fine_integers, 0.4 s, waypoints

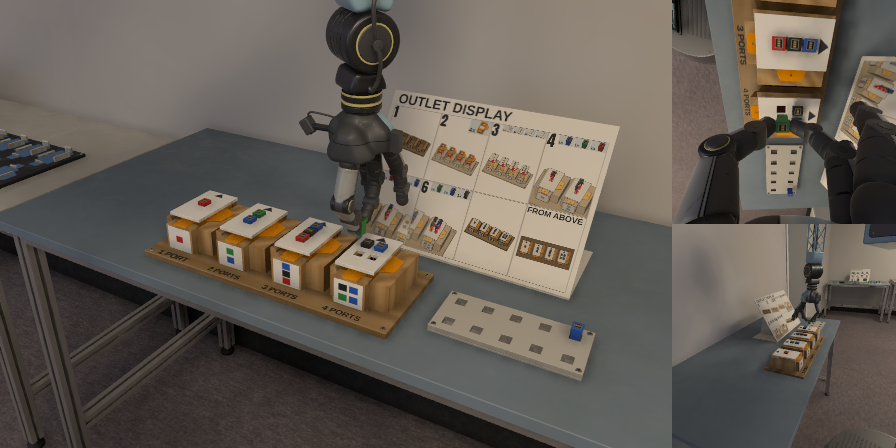R 550 -235 149, 5 1 -100, 97 22 5, 15, tips 0 -22 175, 30 95 177, 0 16 177, -30 94 176. Camera -120 -791 577, 66 60 -46, 68 -74 1
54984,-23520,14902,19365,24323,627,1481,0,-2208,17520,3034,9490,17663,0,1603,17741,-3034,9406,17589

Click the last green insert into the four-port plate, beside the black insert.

55080,-23552,11771,19364,24326,632,24,0,-1403,17257,3034,9480,17671,0,396,17265,-3034,9415,17582
